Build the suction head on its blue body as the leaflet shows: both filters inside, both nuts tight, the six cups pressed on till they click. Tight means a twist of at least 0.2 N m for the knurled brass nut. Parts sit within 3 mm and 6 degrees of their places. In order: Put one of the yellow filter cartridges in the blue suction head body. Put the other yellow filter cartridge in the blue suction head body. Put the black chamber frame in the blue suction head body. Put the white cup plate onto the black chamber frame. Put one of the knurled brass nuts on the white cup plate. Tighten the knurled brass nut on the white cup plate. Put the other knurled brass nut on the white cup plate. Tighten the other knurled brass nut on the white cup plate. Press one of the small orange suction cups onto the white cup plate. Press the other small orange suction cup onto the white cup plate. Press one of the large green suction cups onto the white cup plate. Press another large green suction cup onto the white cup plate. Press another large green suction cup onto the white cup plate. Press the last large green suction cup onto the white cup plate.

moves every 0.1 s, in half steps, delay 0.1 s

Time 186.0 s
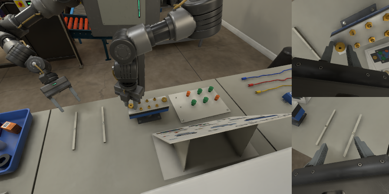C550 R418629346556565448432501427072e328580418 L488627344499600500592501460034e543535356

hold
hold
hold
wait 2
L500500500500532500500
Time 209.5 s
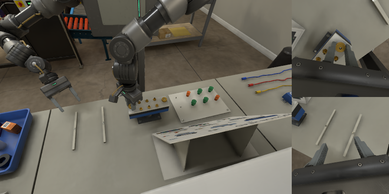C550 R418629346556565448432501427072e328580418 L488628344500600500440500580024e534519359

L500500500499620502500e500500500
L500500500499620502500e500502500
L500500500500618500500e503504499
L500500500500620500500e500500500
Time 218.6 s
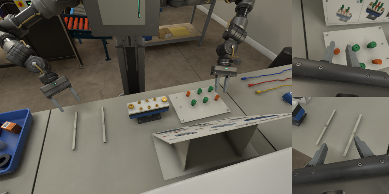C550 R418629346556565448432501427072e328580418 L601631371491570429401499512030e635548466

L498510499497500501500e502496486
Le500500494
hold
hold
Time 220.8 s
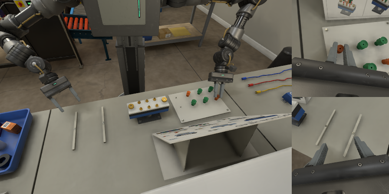C550 R418629345556565448432501427072e328580418 L601641371490567426401500513016e636549456

L443446485500520500500e502488505
L430454481502530501500e501492492
L428462480501538503500
L424462479499542502500
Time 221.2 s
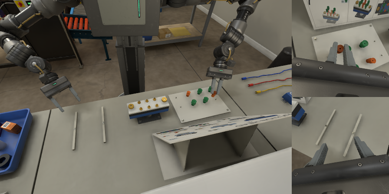C550 R418629346556565448432501427072e328580418 L593632368482567428403501524016e636546459

L418460478499544502500
L412458478500544500500
L406460476502544501500
L400460475502544501500
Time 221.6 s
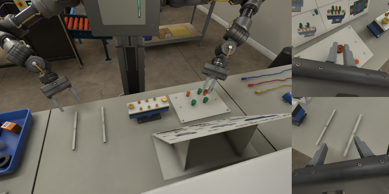C550 R418629346556565448432501427072e328580418 L575623364460567437416500554016e636547453

L402464476502542501500
L402468474500538500500
L401472473500534500500
L396476469500522500500e478502393
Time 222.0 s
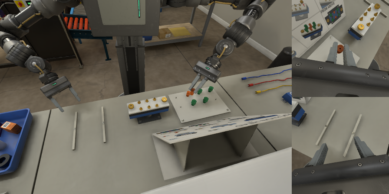C550 R418629346556565448432501427072e328580418 L556617359444567451433499575016e635548438

L388480466e467502382
L383484464e456502373
L381490463e444506370
L382496461e433504370
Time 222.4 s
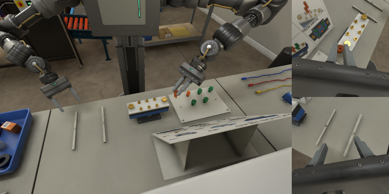C550 R418629346556565448432501427072e328580418 L534613352441567455439499579016e629549416

L384502462
L395508466
L408512472
L441520481
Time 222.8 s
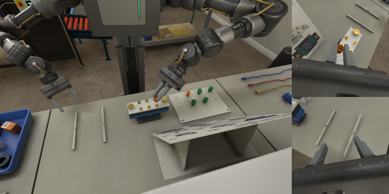C550 R418629345556565448432501427072e328580418 L515614346441567455439499579016e615550392

L471524492
L494518498
hold
L502502501
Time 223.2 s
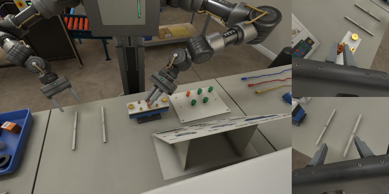C550 R418629346556565448432501427072e328580418 L507618343441567455439499579016e608554384

hold
hold
hold
L499502502
L499506502
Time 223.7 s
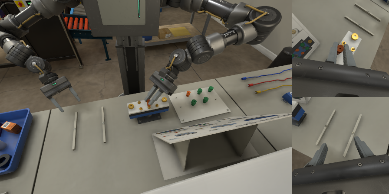C550 R418629345556565448432501427072e328580418 L507618343441567455439499579016e608554385

L497510501
L498512499
L500512500
L500514500
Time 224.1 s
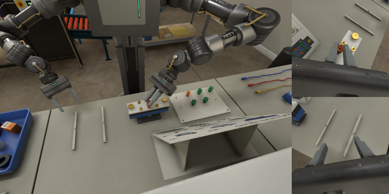C550 R418629346556565448432501427072e328580418 L506619343441567455439499579016e608556384

L500514500
L500512500
L500514500
L500520500
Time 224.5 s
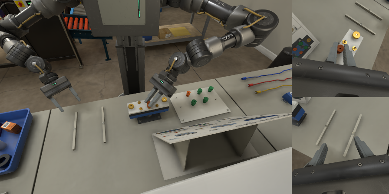C550 R418629346556565448432501427072e328580418 L506621343441567455439499579016e608557385

L500524500
L500528500
L498532499
L500502496500500500500
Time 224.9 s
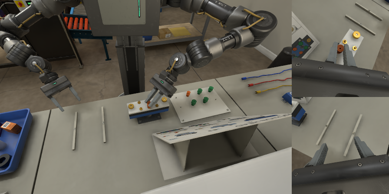C550 R418628346556564448432500427072e328580418 L507622343440565453438500579016e609559386

L499502497503502497500
hold
hold
hold
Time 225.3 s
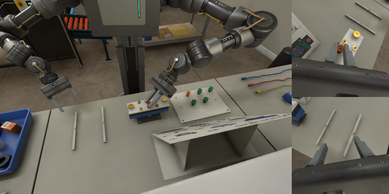C550 R418629346556565448432501427072e328580418 L507622343441566455439500579016e609559386

hold
L498498499503500499500
L498496499
L498494499
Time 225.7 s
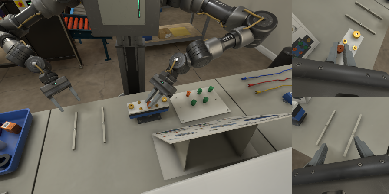C550 R418629346556565448432501427072e328580418 L507622343441567455439500579016e609558385

hold
hold
L498496499499500502510
L498496499499500502508
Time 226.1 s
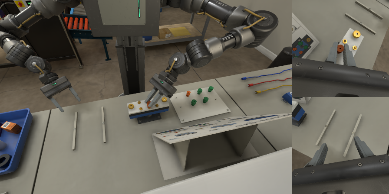C550 R418629345556565448432501427072e328580418 L507622343441567455439500579016e608558385

hold
hold
hold
hold
hold
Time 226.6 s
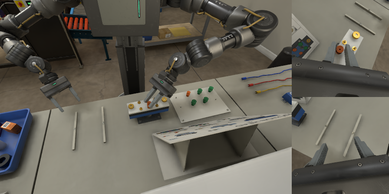C550 R418629346556565448432501427072e328580418 L506621343441567455439500579024e608558385

hold
L501484503
L508470506501500498506
L538474523
L569494542500502500500
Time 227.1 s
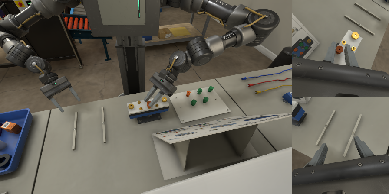C550 R418629345556565448432501427072e328580418 L507619343441567455439499579024e609556385

L593512559500506500500
L597518563500508500500e575496610
L597522563501508498500
L594526561501508498500
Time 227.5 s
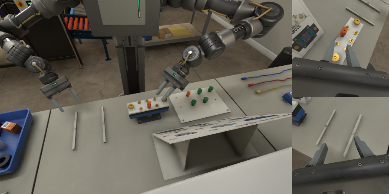C550 R418629346556565448432501427072e328580418 L522619353440567457441500581030e622555402

L594528561503508499500
L595528562502508501500
L597530563500506500500
L596532560500506500500
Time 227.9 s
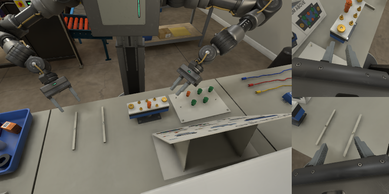C550 R418629345556564448432501427072e328580418 L541624365438568461446499584030e632553425

L589534557501506498500
L577534550501506498500
L553534533
L532530518
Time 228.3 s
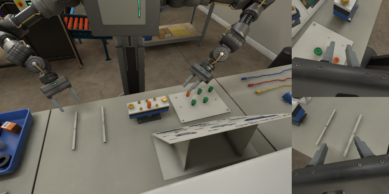C550 R418629346556565448432501427072e328580418 L558631376437568463449500586030e636550443

L510520507
hold
hold
hold
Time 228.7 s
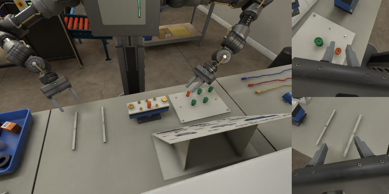C550 R418629345556565448432501427072e328580418 L562635379437569463450500586030e636550445

hold
L501510498
L503522499499502502500
L503532499
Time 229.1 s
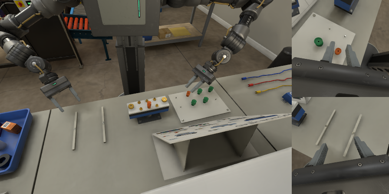C550 R418629346556565448432501427072e328580418 L562635379437569463450500586030e636550445

L502536501
L500530500
L499520502
L500508500
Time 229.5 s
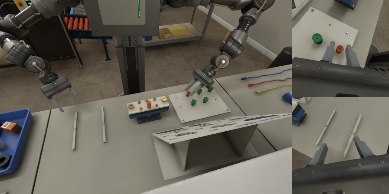C550 R418629346556565448432501427072e328580418 L562642378436568464450500587030e635552442

hold
hold
L500500500500500500470
hold
hold
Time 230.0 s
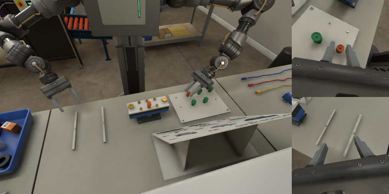C550 R418629346556565448432501427072e328580418 L562643378436568464450500587030e635553441

hold
hold
hold
L500480500
L494460498
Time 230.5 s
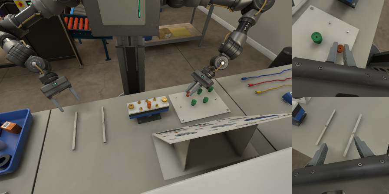C550 R418629346556565448432501427072e328580418 L562643378436568464450500587016e635553441

L472438488
L445430477500502500500
L418432463500506500500
L403446457500508500500e487508417
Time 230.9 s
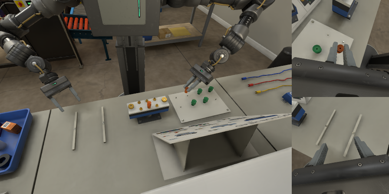C550 R418629346556565448432501427072e328580418 L557633376436568464450500587016e635551442

L394456453500508500500e479506391
L394462453500508500500e467510382
L391466454500508500500e460510379
L391468454500506500500e450506377
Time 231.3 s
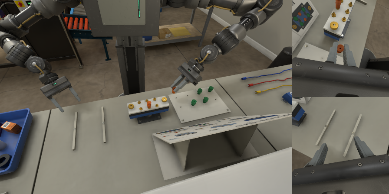C550 R418629345556565448432501427072e328580418 L535622366434568468456500590016e632552423

L390468452500506500500
L392472452500508500500
L397478456
L412488463500504500500
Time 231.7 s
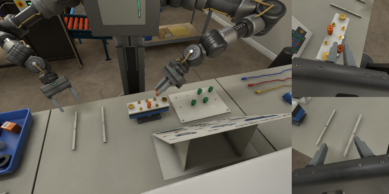C550 R418629345556565448432501427072e328580418 L514617357433568471460500592016e620553399

L441502475
L472516488
L493516497
hold
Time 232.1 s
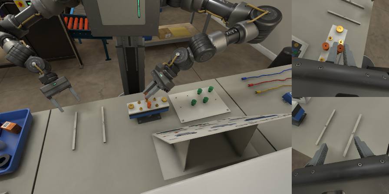C550 R418629345556565448432501427072e328580418 L504618353433568472461499592016e610554386

hold
hold
hold
L502500501
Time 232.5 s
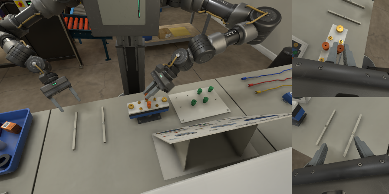C550 R418629346556565448432501427072e328580418 L504618353432568472461500592016e610555386

L504502502
L503506499
L500510500
L500512500
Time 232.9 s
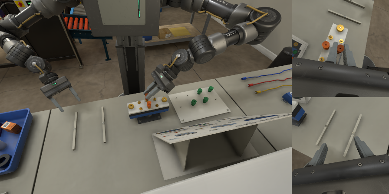C550 R418629346556565448432501427072e328580418 L504619353432568472461499592016e610556387

L500512500
L501512498e499498497
L500512500e497498497
L500512500e498504499
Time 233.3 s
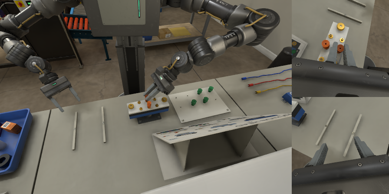C550 R418629346556565448432501427072e328580418 L504621353432568472461499592016e610557387

L500516500
L500520500
L500526500
L500528500
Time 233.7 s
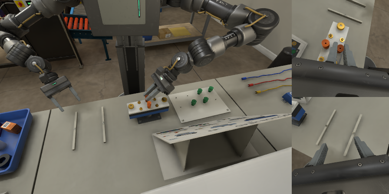C550 R418628346556564448432501427072e328580418 L504622353432567471461500592016e610557387

L500502496500500500500
L501502498502500496500
hold
hold
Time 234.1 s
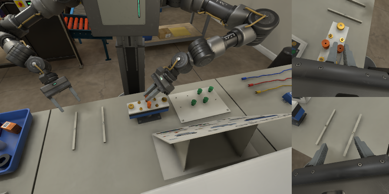C550 R418629346556565448432501427072e328580418 L504622353432568472462500592016e610557387

hold
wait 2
L500500500501500498500
L500496500
hold
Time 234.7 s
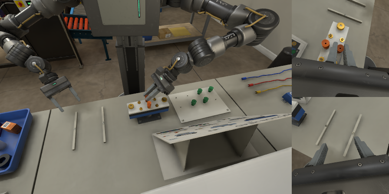C550 R418629346556565448432501427072e328580418 L504622353432568472462500592016e610557387

hold
hold
L500496500501500498510
L500498500501500498508
hold
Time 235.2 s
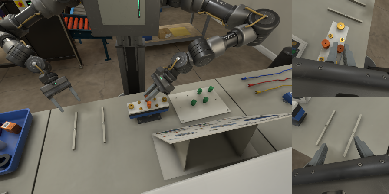C550 R418629345556565448432501427072e328580418 L504622353432568472462500592016e610557387

hold
hold
hold
hold
hold
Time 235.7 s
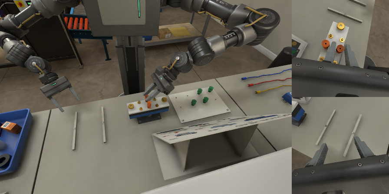C550 R418629345556565448432501427072e328580418 L504621353433569472462500592024e610557386

L502484501
L508470501500500500510
L539474506500496500500
L573494513500492500500
L599510518499484502500
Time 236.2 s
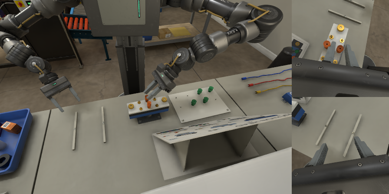C550 R418629345556565448432501427072e328580418 L506618353433569472461500592033e612554388

L612518517499478502500e568498602
L612524517499476502500
L611524514500476500500
L608528517500478500500
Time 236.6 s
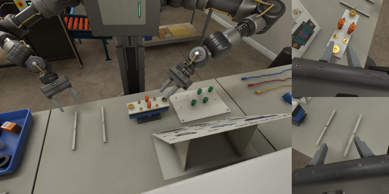C550 R418629346556565448432501427072e328580418 L527620356437568463449500586034e625553407

L609528515500478500500
L610530516499476502500
L609530515499474502500
L601534517500480500500
